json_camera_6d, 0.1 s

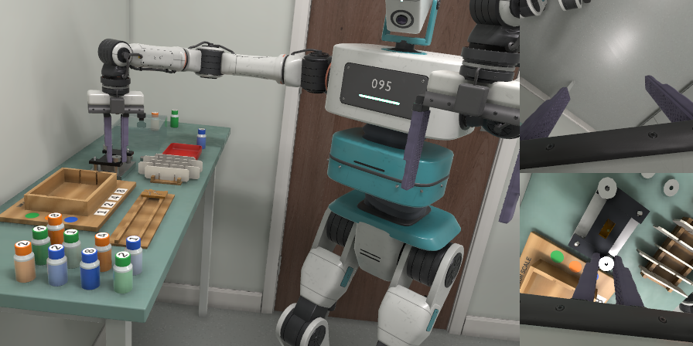R -365 -42 1177, -9 94 34, 93 -4 36, 23. L 276 32 653, -9 94 34, 73 29 -61, 128. Base. Camera 457, 9 -94 -34
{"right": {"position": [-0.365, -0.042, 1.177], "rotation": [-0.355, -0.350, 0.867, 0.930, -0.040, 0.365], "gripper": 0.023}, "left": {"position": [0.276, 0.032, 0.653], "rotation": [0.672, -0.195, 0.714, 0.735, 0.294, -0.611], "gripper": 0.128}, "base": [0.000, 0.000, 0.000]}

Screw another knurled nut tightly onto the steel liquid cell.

{"right": {"position": [-0.365, -0.042, 1.177], "rotation": [0.097, -0.333, 0.938, 0.991, 0.121, -0.060], "gripper": 0.038}, "left": {"position": [0.276, 0.032, 0.653], "rotation": [0.672, -0.195, 0.714, 0.735, 0.294, -0.611], "gripper": 0.128}, "base": [0.000, 0.000, 0.000]}
